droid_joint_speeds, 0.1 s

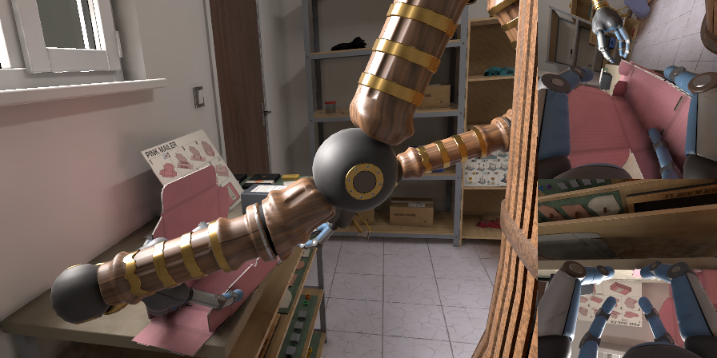R joints -3 -37 -9 111 -47 -27 3, 451 -208 45, 81 -15 -56, 51 66 56, 70, tips 0 -45 179, 44 0 178, 0 45 179, -44 0 179. L joints 9 17 9 58 61 -110 -52, 574 122 84, -17 -93 -32, -85 30 -43, 168, tips 0 95 179, 90 0 180, 0 -93 179, -81 -4 181. Torso joints 578. Base. Camera 202 806 454, 29 -92 -25, -96 -28 -8

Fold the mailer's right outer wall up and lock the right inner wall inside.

[0.34, 0.08, -0.17, -0.39, -0.89, 0.22, 0.69, 0.64, 0.000, 0.000, 0.000, 0.000, 0.000, 0.000, 0.000, 0.000, 0.000, 0.000, 0.000, 0.000, 0.00, 0.00, 0.00, 0.00, 0.00, 0.00, 0.00, 0.16, 0.000, 0.000, 0.000, 0.000, 0.000, 0.000, 0.000, 0.000, 0.000, 0.000, 0.000, 0.000, 0.001, 0.000, 0.000, 0.00]
